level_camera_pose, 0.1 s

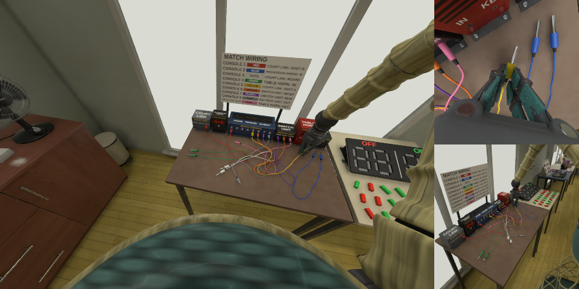R 500 644 532, 0 100 -1, 54 0 -84, 12. Base. Camera 698, 0 74 67, 100 0 0
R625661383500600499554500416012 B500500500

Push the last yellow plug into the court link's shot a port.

R614653386501600499558499419000
